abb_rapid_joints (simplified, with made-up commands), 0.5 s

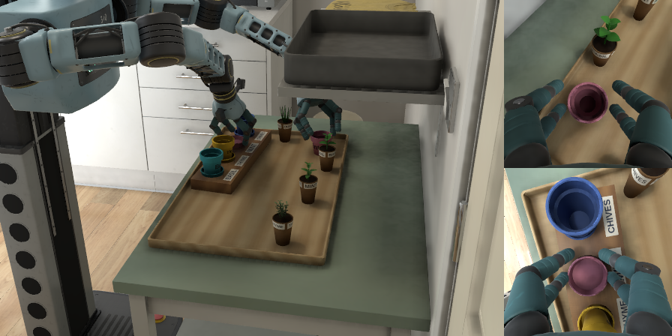R joints 98 -14 -119 80 -84 40 -71, 389 206 65, 10 36 -93, 97 -26 0, 29, tips 19 -24 130, 19 21 129, -19 34 131, -19 -34 131. L joints 79 52 -101 70 -52 43 -152, 612 246 73, 33 -56 -76, -86 -51 0, 61, tips 19 39 131, 19 -39 131, -19 -39 131, -19 39 131. Torso joints 680. Base. Camera 768 -1251 712, -20 87 -45, 98 22 -2
T_ROB_R: MoveAbsJ [97.8,-14.4,-119.1,79.7,-83.5,40.3,-71.5], v10, fine, tool0;
T_ROB_R: g_MoveTo 29.0;
T_ROB_R: Set_thumb [18.8,-24.2,129.8];
T_ROB_R: Set_index [18.6,21.1,129.0];
T_ROB_R: Set_middle [-18.6,33.6,131.0];
T_ROB_R: Set_ring [-18.6,-34.1,131.0];
T_ROB_L: MoveAbsJ [79.4,51.5,-100.7,69.9,-52.0,43.5,-152.4], v10, fine, tool0;
T_ROB_L: g_MoveTo 61.3;
T_ROB_L: Set_thumb [18.6,38.6,131.1];
T_ROB_L: Set_index [18.6,-38.9,131.4];
T_ROB_L: Set_middle [-18.6,-38.7,131.4];
T_ROB_L: Set_ring [-18.6,38.8,130.9];
Set_torso [680.0];
Set_base [0.0,0.0,0.0];

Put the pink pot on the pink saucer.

T_ROB_R: MoveAbsJ [96.3,-14.1,-118.5,79.2,-85.2,41.0,-71.3], v20, fine, tool0;
T_ROB_R: g_MoveTo 28.7;
T_ROB_R: Set_index [18.6,20.7,128.9];
T_ROB_R: Set_middle [-18.6,19.6,128.6];
T_ROB_R: Set_ring [-18.6,-20.2,128.6];
T_ROB_L: MoveAbsJ [76.4,50.0,-100.0,67.2,-50.9,42.3,-155.1], v50, fine, tool0;
T_ROB_L: g_MoveTo 61.6;
T_ROB_L: Set_thumb [18.7,38.7,131.1];
T_ROB_L: Set_index [18.6,-39.1,131.4];
T_ROB_L: Set_middle [-18.6,-39.7,131.4];
T_ROB_L: Set_ring [-18.6,39.6,130.9];
Set_base [0.0,0.2,0.0];
